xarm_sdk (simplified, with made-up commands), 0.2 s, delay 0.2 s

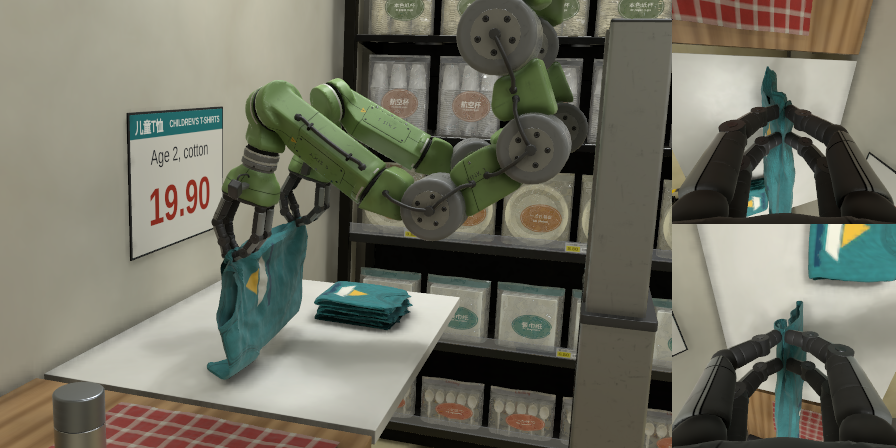R 508 -111 248, 27 -1 -96, -96 -1 -27, 1, tips 18 -9 145, 18 8 144, -18 8 144, -18 -9 144. L 507 191 245, 27 0 -96, 96 0 27, 0, tips 18 7 148, 18 -9 148, -18 -8 148, -18 8 148. Base. Camera -55 1370 544, 30 -93 -19, -95 -31 3
right.set_servo_cartesian([507.7, -110.9, 247.5, -164.2, -0.5, -89.7])
right.set_gripper_position(6)
right.move_thumb(18.4, -9.2, 144.7)
right.move_index(18.4, 7.6, 143.6)
right.move_middle(-18.4, 7.9, 143.7)
right.move_ring(-18.4, -8.6, 143.9)
left.set_servo_cartesian([506.9, 191.1, 245.0, 164.1, 0.0, 90.2])
left.set_gripper_position(0)
left.move_thumb(18.4, 6.7, 147.7)
left.move_index(18.4, -8.6, 147.6)
left.move_middle(-18.4, -7.9, 147.7)
left.move_ring(-18.4, 8.0, 148.0)
base.move(0.0, 0.0, 0.0)

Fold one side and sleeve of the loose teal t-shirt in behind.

right.set_servo_cartesian([484.5, -111.7, 226.6, -162.8, -0.5, -89.8])
right.set_gripper_position(0)
right.move_thumb(18.4, 17.8, 127.7)
right.move_index(18.4, -27.5, 119.2)
right.move_middle(-18.4, -27.2, 119.2)
right.move_ring(-18.4, 27.1, 119.4)
left.set_servo_cartesian([483.4, 191.8, 224.5, 162.5, -0.1, 90.3])
left.move_thumb(18.4, -27.7, 124.1)
left.move_index(18.4, 37.2, 112.0)
left.move_middle(-18.4, 38.3, 111.1)
left.move_ring(-18.4, -38.2, 111.9)
base.move(-0.1, 0.1, 0.0)
